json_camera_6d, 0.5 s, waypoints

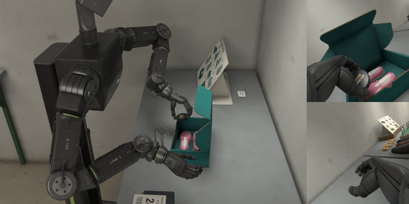R 152 214 1179, 87 12 48, 37 48 -79, 38, tips 13 14 104, 18 65 106, 3 65 106, -10 65 102, -23 67 92. L 130 64 1514, 21 96 19, -92 13 36, 48, tips 12 -5 105, 18 -65 105, 3 -66 106, -11 -60 102, -23 -75 92. Base. Camera 990, -5 -85 -53
{"right": {"position": [0.152, 0.214, 1.179], "rotation": [0.330, -0.868, -0.370, 0.373, 0.480, -0.794], "gripper": 0.038, "thumb": [0.013, 0.014, 0.104], "index": [0.018, 0.065, 0.106], "middle": [0.003, 0.065, 0.106], "ring": [-0.010, 0.065, 0.102], "little": [-0.023, 0.067, 0.092]}, "left": {"position": [0.130, 0.064, 1.514], "rotation": [-0.322, 0.254, -0.912, -0.923, 0.133, 0.362], "gripper": 0.048, "thumb": [0.012, -0.005, 0.105], "index": [0.018, -0.065, 0.105], "middle": [0.003, -0.066, 0.106], "ring": [-0.011, -0.060, 0.102], "little": [-0.023, -0.075, 0.092]}, "base": [0.000, 0.000, 0.000]}

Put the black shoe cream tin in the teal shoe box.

{"right": {"position": [0.152, 0.214, 1.178], "rotation": [0.328, -0.869, -0.369, 0.374, 0.479, -0.795], "gripper": 0.038, "thumb": [0.013, 0.014, 0.104], "index": [0.018, 0.065, 0.106], "middle": [0.003, 0.065, 0.106], "ring": [-0.010, 0.066, 0.103], "little": [-0.023, 0.067, 0.092]}, "left": {"position": [0.133, 0.144, 1.415], "rotation": [-0.423, 0.317, -0.849, -0.894, 0.008, 0.448], "gripper": 0.033, "thumb": [0.012, -0.021, 0.104], "index": [0.017, -0.058, 0.104], "middle": [0.003, -0.059, 0.104], "ring": [-0.010, -0.059, 0.102], "little": [-0.023, -0.075, 0.092]}, "base": [0.000, 0.000, 0.000]}
